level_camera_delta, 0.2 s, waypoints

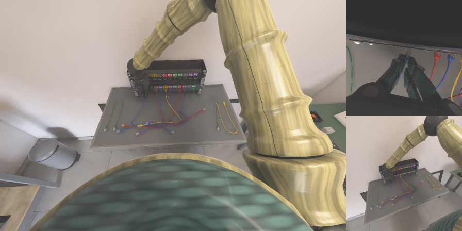R -190 591 614, 1 99 17, 99 1 -12, 11. Base. Head -3 54. Camera 673, 0 81 59, 100 0 0

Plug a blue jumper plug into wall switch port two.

R499502501499499500489 B500500500
